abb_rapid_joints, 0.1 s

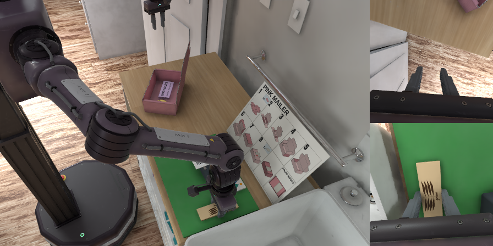R joints 83 81 -113 70 -62 9 92, 376 -611 22, 0 0 -100, 19 98 0, 39. L joints 105 25 -122 60 -74 27 -143, 618 234 178, -2 -5 -100, -100 -3 2, 34. Torso joints 750. Base. Camera 68 -919 885, 35 58 -74, 86 -52 0
T_ROB_R: MoveAbsJ [83.4,81.4,-112.6,69.9,-62.0,8.8,91.9], vmax, fine, tool0;
T_ROB_R: g_MoveTo 38.9;
T_ROB_L: MoveAbsJ [105.5,25.0,-121.6,59.8,-73.9,27.4,-143.4], vmax, fine, tool0;
T_ROB_L: g_MoveTo 34.2;
Set_torso [750.1];
Set_base [0.0,0.0,0.0];

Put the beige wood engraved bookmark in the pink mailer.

T_ROB_R: MoveAbsJ [86.1,83.3,-110.7,71.5,-66.3,7.3,90.8], vmax, fine, tool0;
T_ROB_R: g_MoveTo 0.5;
T_ROB_L: MoveAbsJ [105.5,25.1,-121.5,60.0,-73.8,27.3,-143.4], vmax, fine, tool0;
Set_base [0.0,0.2,0.0];
